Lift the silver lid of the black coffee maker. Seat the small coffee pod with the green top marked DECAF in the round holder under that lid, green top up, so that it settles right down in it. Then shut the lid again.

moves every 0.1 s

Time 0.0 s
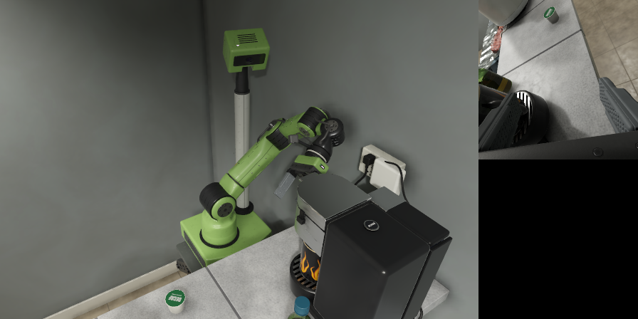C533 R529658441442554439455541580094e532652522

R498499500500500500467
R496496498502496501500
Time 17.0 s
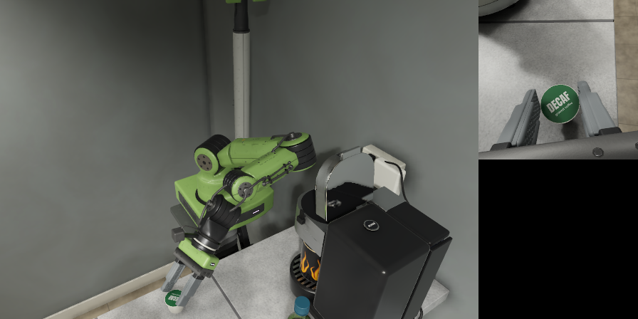C533 R457683383448566446428500569046e534625451

R501467501500498500500
R508454503499494500500
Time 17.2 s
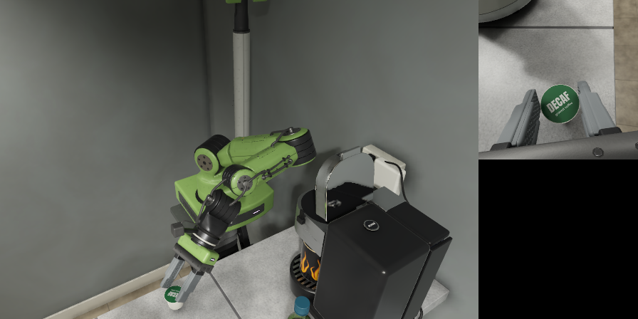C533 R457679383449566446427500569046e533621454

R516450505499490500500
R524449506499485500500
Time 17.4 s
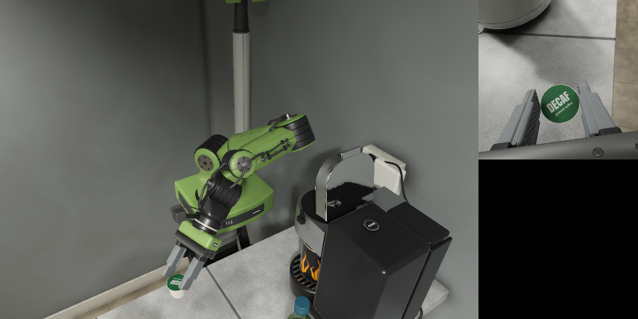C533 R461667384453566442422500563046e532613460

R529452506499482501500
R531454506499481501500
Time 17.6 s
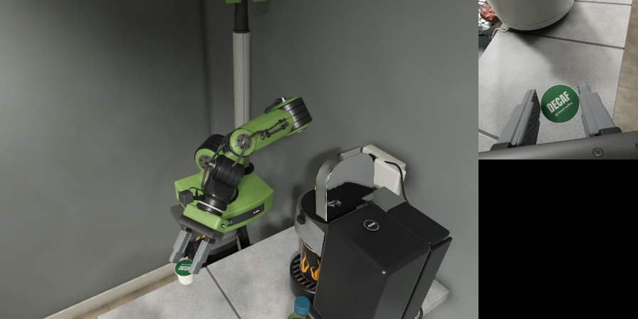C533 R467656385461565436415500552046e531605468

R531455506499481500500e488473535
R531454507499480500500e485475533
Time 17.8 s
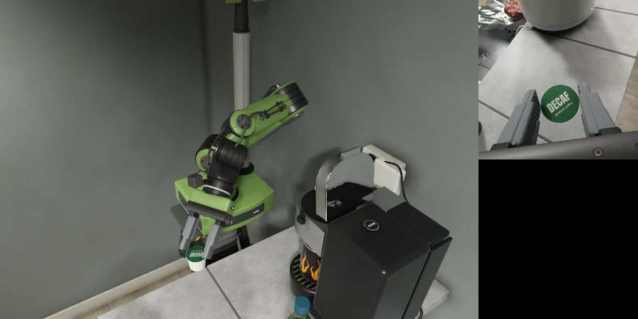C533 R472649386467565432410500543046e528599476

R531455507499480500500e483477531
R533457508499480500500e482479529
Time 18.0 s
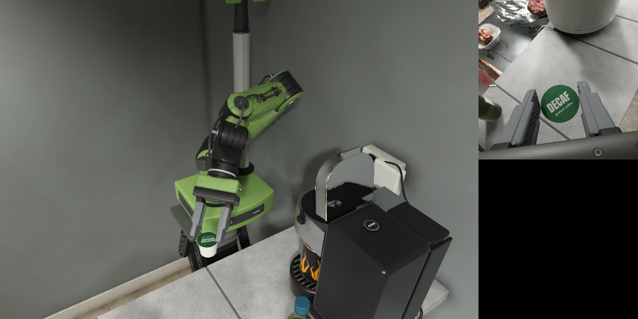C533 R479640387477565427405500530046e525594483

R535460510498481499500e483483527
R538462512498480499500e484486526
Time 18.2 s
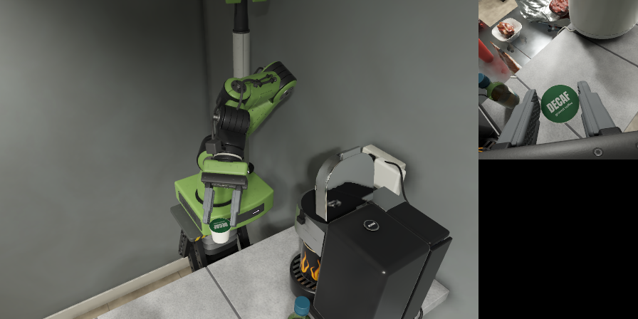C533 R486631389488564424401500516046e521591489

R541465515498480500500
R543469517498480500500
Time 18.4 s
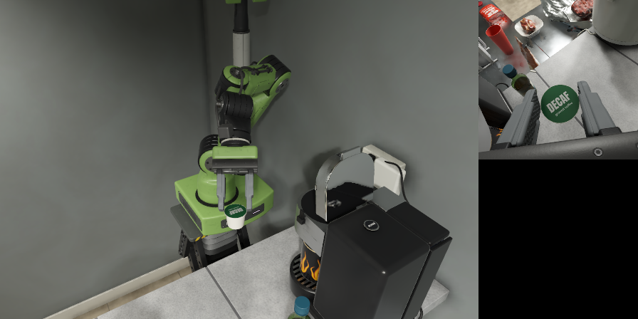C533 R497622393502563422400500498046e518588494

R545474519498481499500
R548479522498481499500
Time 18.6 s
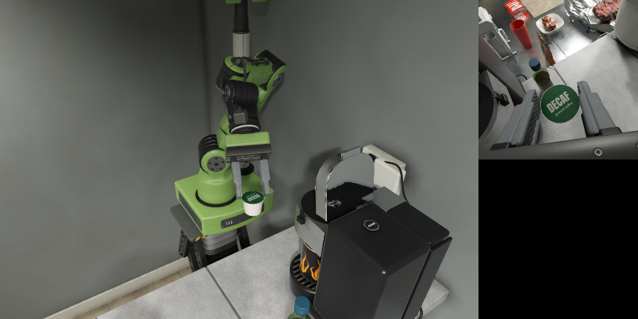C533 R504618396510562422401500488046e516587499

R550482525498481499500e496498518
R551487526498481499500e499500517
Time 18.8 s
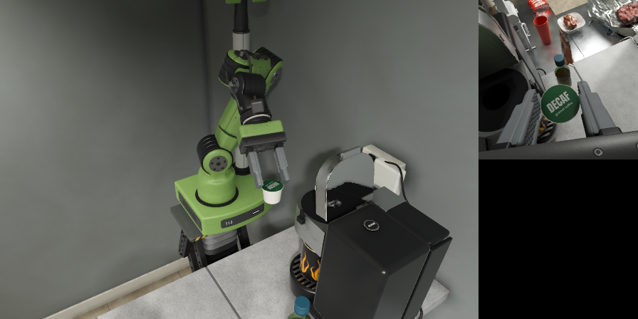C533 R517613402523561424404500471046e515586503

R549492526498483499500e501502516
R541496523498486499500
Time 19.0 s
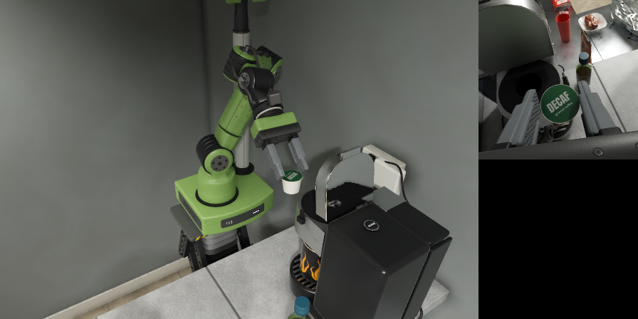C533 R525611406531560426408500462046e515586506

R529499517499490499500
R515499509
